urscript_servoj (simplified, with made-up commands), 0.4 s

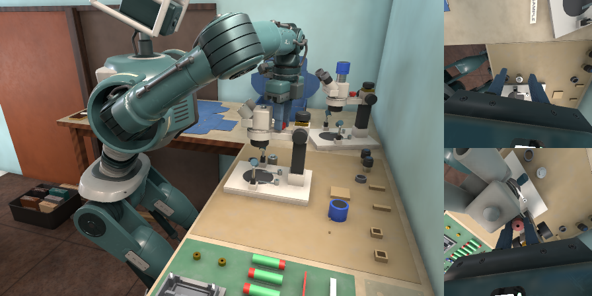R joints 125 26 -106 102 121 -84 107, 404 -67 191, -1 1 -100, 60 80 0, 23. L joints 116 42 -96 106 112 -96 -54, 417 165 191, 0 0 -100, 88 -47 0, 46. Torso joints 264. Base. Camera 325 -852 472, -9 91 -41, 100 10 -1
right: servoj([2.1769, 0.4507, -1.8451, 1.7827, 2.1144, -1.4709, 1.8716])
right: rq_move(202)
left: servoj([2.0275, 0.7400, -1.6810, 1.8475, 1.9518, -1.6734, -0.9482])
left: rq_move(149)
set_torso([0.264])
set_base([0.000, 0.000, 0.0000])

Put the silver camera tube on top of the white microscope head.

right: servoj([2.1811, 0.4518, -1.8499, 1.7844, 2.1173, -1.4660, 1.9145])
right: rq_move(179)
set_base([0.000, 0.000, 0.0003])
